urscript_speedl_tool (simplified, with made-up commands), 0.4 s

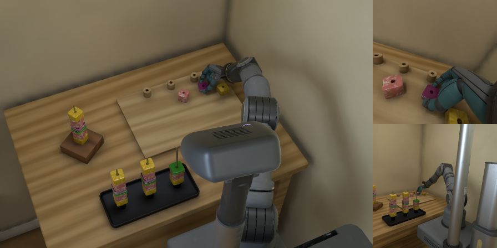R 82 1342 1215, -48 87 -13, -26 0 97, 19, tips 13 16 104, 13 60 106, 6 36 62. Base. Camera 1368, 1 79 62, 100 -2 0

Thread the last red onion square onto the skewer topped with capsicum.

speedl(in_tool([0.022, 0.000, -0.038, 0.00, 0.00, 0.00]), a=5)
rq_move(246)
set_thumb([0.002, 0.015, -0.001])
set_index([0.002, -0.011, -0.001])
set_middle([0.000, 0.000, -0.012])
set_base([0.000, 0.000, 0.000])
